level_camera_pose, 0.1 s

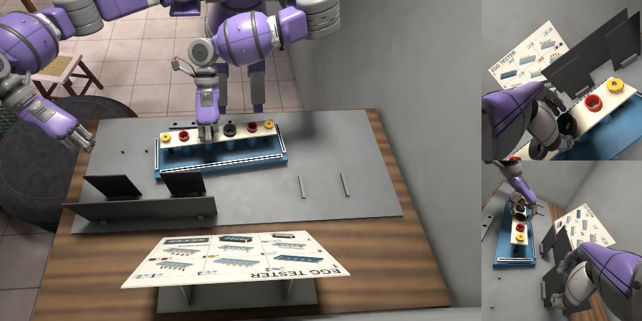R -399 563 373, 0 100 0, 88 0 -48, 38, tips 15 20 124, 24 73 126, 6 74 125, -10 40 66. L -95 651 473, 1 100 0, -6 0 100, 47, tips 15 -16 124, 24 -78 126, 6 -78 126, -10 -40 66. Base. Camera 797, 1 87 49, 100 -1 0
R400641343500600500588500452038t500500500i500500500m500500500r500500500 L476663368501600500494500600047t500500500i500500500m500500500r500500500 B500500500

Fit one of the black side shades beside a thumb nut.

R400638343500600500588500452039t499500501i500501500m500501500 L476660368501600500494500600047t500499500i500501500
